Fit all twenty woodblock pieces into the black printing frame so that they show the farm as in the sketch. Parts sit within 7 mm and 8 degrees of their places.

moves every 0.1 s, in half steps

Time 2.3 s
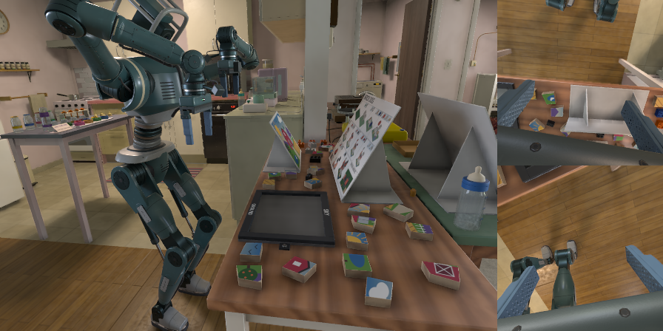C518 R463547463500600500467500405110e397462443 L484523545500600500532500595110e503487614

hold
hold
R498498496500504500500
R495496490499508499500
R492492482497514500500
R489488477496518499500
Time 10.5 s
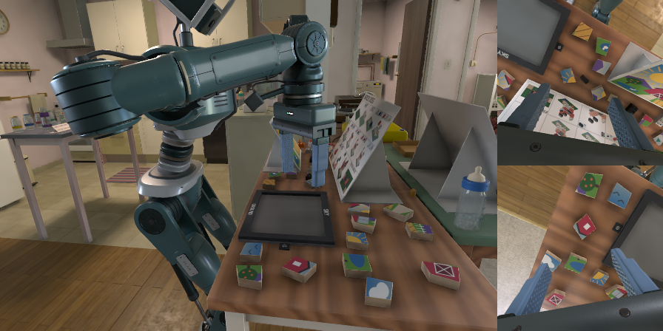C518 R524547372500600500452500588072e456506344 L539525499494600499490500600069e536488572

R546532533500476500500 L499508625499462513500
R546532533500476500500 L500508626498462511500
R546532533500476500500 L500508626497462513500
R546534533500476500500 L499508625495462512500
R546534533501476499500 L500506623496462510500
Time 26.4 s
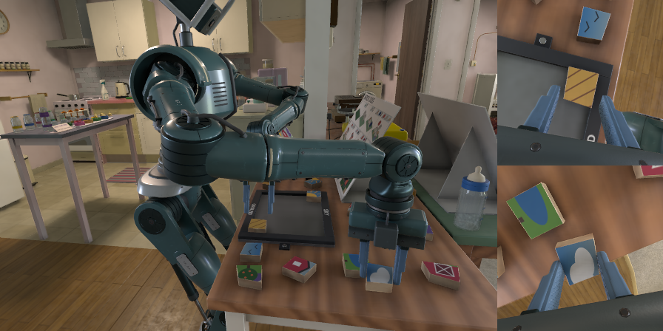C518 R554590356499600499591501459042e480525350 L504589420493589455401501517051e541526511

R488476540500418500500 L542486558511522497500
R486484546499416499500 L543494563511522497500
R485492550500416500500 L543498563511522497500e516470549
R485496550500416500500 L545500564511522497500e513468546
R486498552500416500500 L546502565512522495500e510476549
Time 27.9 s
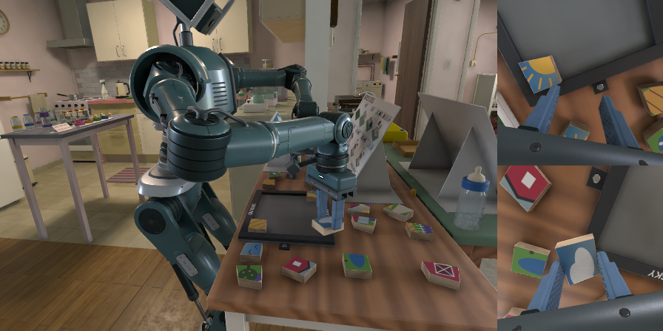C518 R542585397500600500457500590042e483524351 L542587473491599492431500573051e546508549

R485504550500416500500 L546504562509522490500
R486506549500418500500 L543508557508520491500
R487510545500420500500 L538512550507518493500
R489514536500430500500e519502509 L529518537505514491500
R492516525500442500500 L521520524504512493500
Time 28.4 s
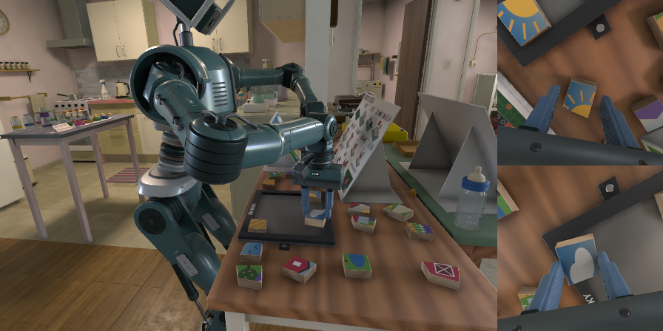C518 R539587409499600500407500538042e488526354 L552590488499600499445500584051e545507557

R497512513501466501500 L511516512
R499508504 L504508504
R499504499500500500500 L500504500
hold
hold
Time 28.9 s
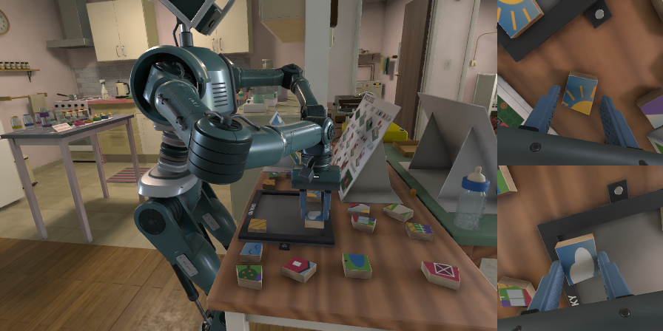C518 R538589411499600500403499523042e489527354 L554592489500600500448500585051e544508557

R500500500
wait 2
R500516500 L501514501
R503532500500498500500 L503528503501500499500
R505532497 L501528501e502508491
R505520494 L500518500
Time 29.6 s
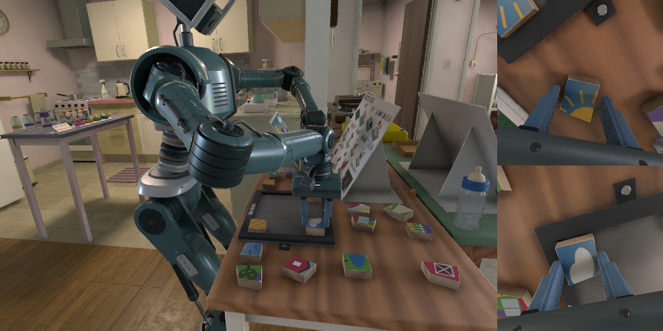C518 R539594410499600500403499523042e489528355 L554596490500600501448499585051e545510556

R501512496 L500508500
R501508499 L500504500
hold
hold
hold
R500500500500500500512 L500500500500500500487
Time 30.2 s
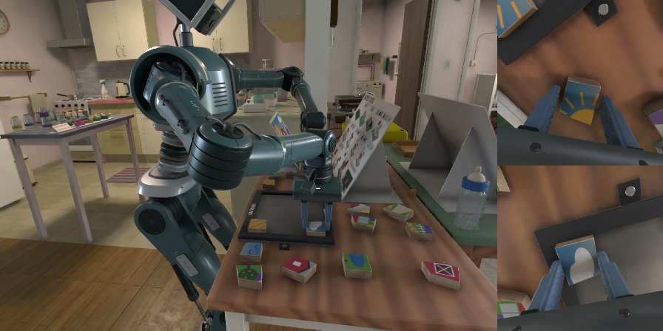C518 R539596410499600500403499522042e489529355 L554598490501600501448499585051e545510556

hold
hold
hold
R500488500 L500484500
R500464500 L500454500
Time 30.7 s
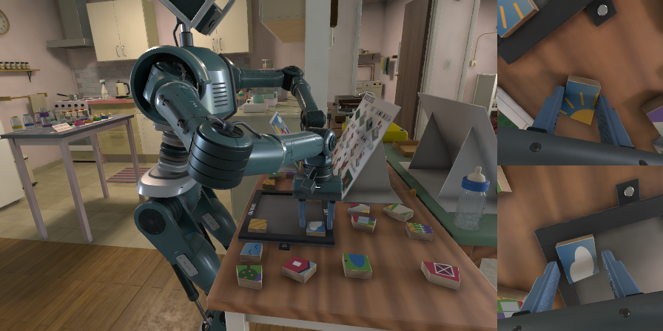C518 R539595410499600500403499522054e489529355 L554596490501600501448499585040e545510556

R527454497499482499500 L496440483500488500500
R576462493497450500500 L489446450500468500500
R614478489496426502500 L483464423501454501500
R628492488496418499500 L481482410501450501500
R633498489497418497500 L479494404500448500500
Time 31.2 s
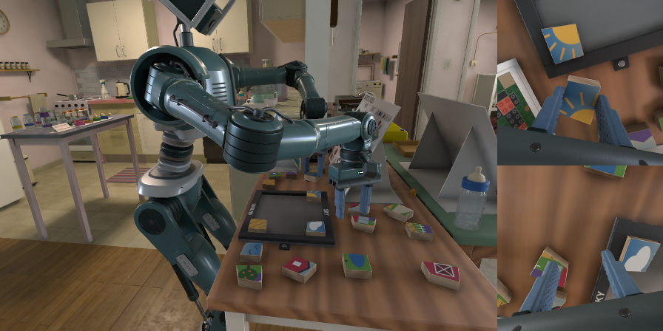C518 R563587407500600497405499468054e502526362 L551585473500600502422499562040e547505545

R634500488497418497500 L479498404499448499500
R631500488496420496500 L482502409499450499500e500504412
R623504489496424496500 L482506417500454500500
R610510491496430496500 L484510427500460500500
R592520493497438495500 L487516443499466501500
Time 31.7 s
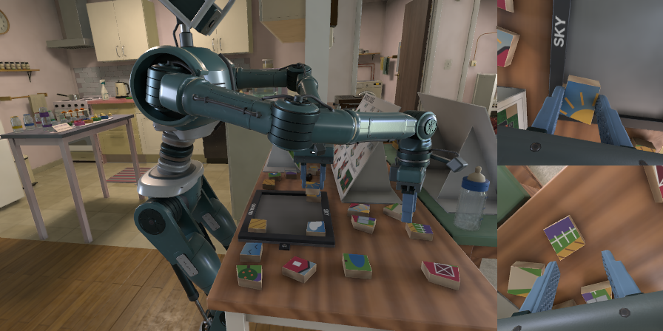C518 R593588405503600496442499418054e521524383 L546586452500600502404500527040e547508522

R569526495498450496500 L491520459499472499500
R535522497497474497500 L496514480499484499500
L498508493
R501504499
R500504497501500499500
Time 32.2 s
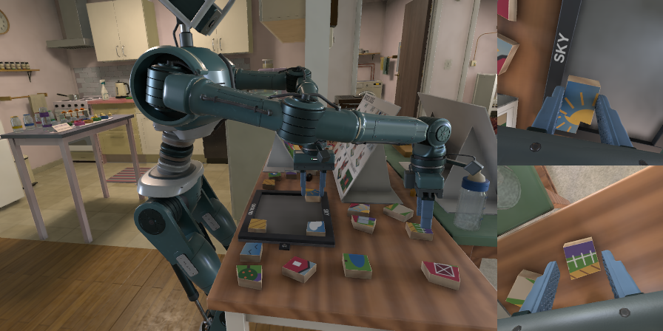C518 R602592404505600496462498407054e526524394 L545589446500600501401500514040e545511517

hold
R500500500500500500500
hold
R500500500
R499506499 L501502501
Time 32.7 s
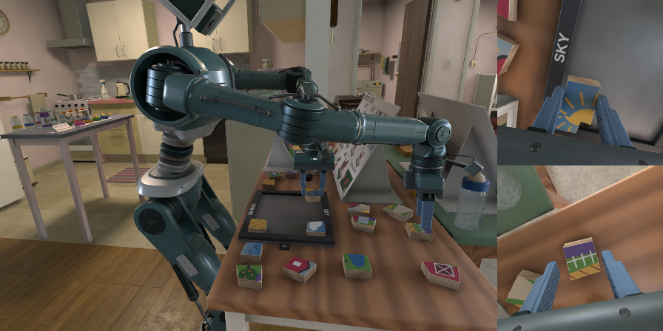C518 R602592404505600497463499407054e526524394 L545589446500600501401500515040e545511517

R499520499 L506506500
R497530500500498500500 L507512498501498499500
R499528501 L504520498
R500518500 L501524501
L504522504
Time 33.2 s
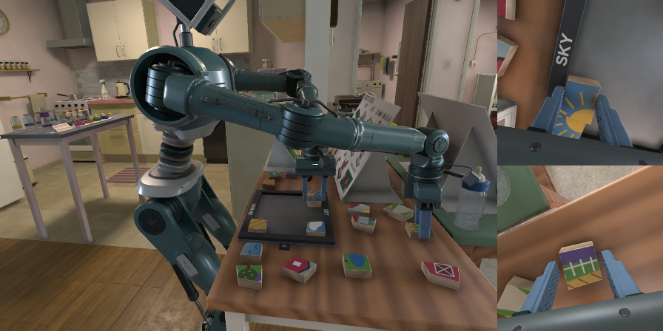C518 R601598404505600497463499407054e526527396 L546593446501600502401501514040e545513516

R500502500 L506518505
L504512504
L501506501
hold
hold
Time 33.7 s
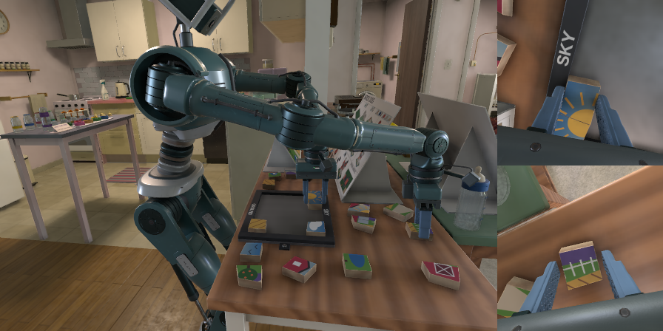C518 R601598404505600497463499407054e526527396 L547596447501600502401501514040e545515516

R500500500500500500486 L500502500500500500519
hold
hold
L500500500
L500498500
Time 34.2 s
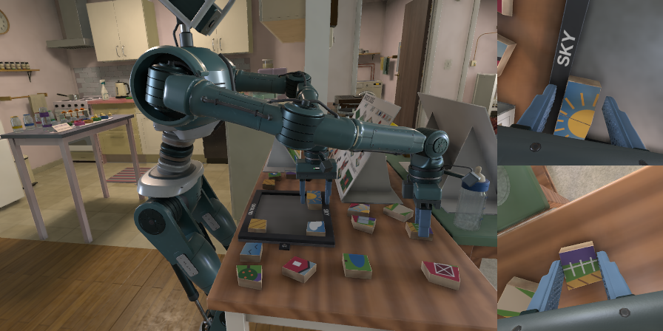C518 R601598404505600497463499407043e526527396 L547596447501600502401501514059e545515516

R500478500 L500482500
R500450500 L500460500
R479442503 L492456512499514501500
R451454504500498500500 L480468528496532502500
R431464505 L475478537493544502500
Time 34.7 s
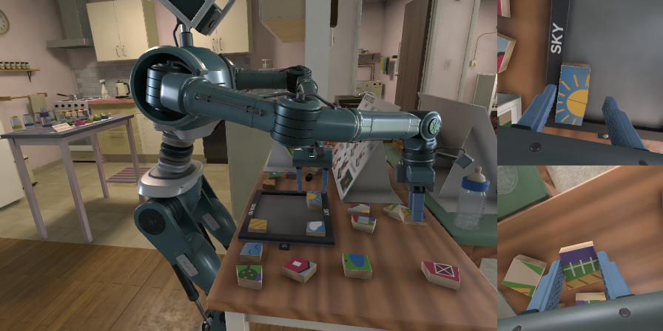C518 R597588405506600497464499407043e522523385 L545588450500600500403500525059e546510521

R413476508501496501500 L469486544492552503500
R393488512500494503500 L461492556490560505500
R379498513500494503500 L457496563492564506500
R373502513501494501500 L454498569493568507500
R372502512501494501500 L453500568494568510500
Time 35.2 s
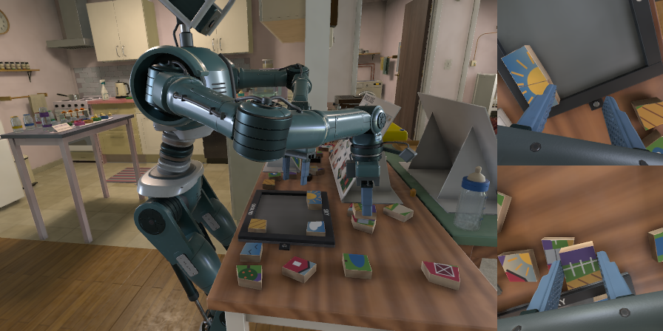C518 R565584408506600497469499405043e506522364 L533586467492599493436500577059e548508539

R370502513 L453500568494570510500e494494561
R370504513500496503500 L452502569496570510500
R370504513500494503500 L452502569498570511500
R373504513499494501500 L453506571499568510500
R375506514499494501500 L456508568499564510500
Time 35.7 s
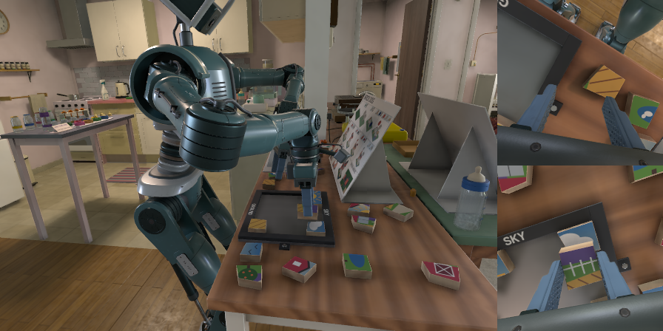C518 R531584411506600496473498404043e487521352 L520587486480598499495500600059e545508554

R389514511 L462514557502558510500
R415524508501496501500 L471522544503550508500
R448524504 L485520526503536505500
R479514503 L495512512
R496506502 L499506501
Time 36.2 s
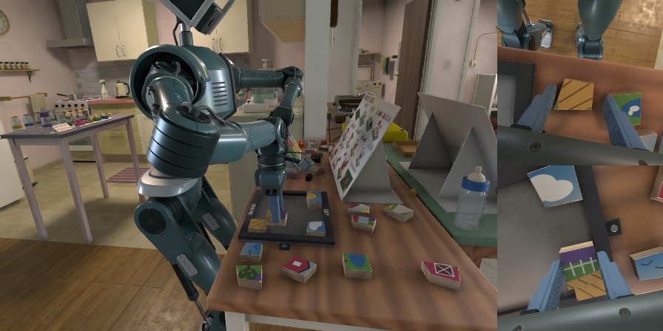C518 R516588413506600497476499403043e478522349 L515590494476597508527499596059e544510557

hold
hold
R500502500 L501504499
R501516499 L501518499499500501500
R501532499 L500532497
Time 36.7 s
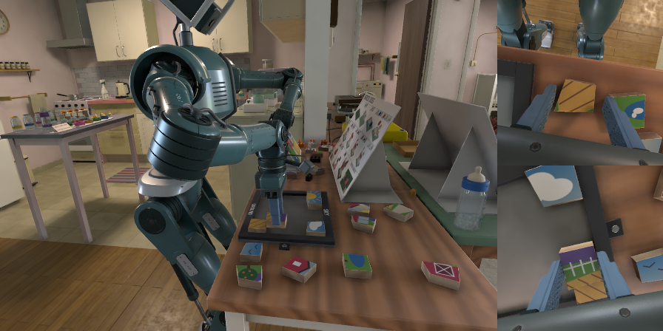C518 R516590413506600497476499403043e478523349 L515592493475597508527499596059e544511557

R497532497 L500530497
R493522496 L499520499
R496512496 L500510500499500499500
R499508499
hold
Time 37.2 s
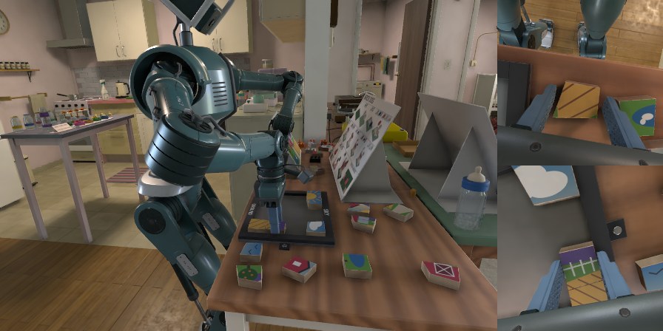C518 R515596412506600497476499403043e477524349 L515597493475597507527500596059e544514556

hold
R501500499500500500519 L500500500500500500486
hold
hold
R500500500
